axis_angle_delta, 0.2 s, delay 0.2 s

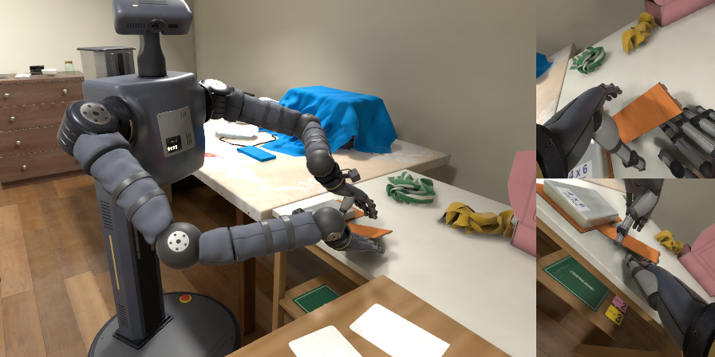R 594 73 734, 3 11 -99, 28 95 11, 29, tips 55 103 75, 26 141 100, 4 153 102, -17 145 97, -40 123 85. L 571 217 786, 20 -10 -97, -45 -89 0, 96, tips 15 26 115, 21 -119 116, 4 -120 117, -13 -120 114, -28 -116 93. Base. Camera 795 -741 1310, -44 82 -38, 88 48 2

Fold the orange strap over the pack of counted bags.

right position: 0.0 0.0 0.0; gripper: 2.9; thumb: 0.0 0.0 0.0; index: 0.1 0.2 -0.3; middle: 0.0 0.1 0.0; ring: 0.0 0.0 0.0; little: 0.0 0.0 0.1
left position: -2.3 1.7 4.0; rotation: 0.00 0.00 -1.00 8.2; thumb: -0.1 0.0 0.0; index: 0.0 0.0 0.0; middle: 0.0 0.0 0.0; ring: 0.0 0.0 0.0; little: 0.0 -0.1 0.0
base: 0.0 0.0 0.0
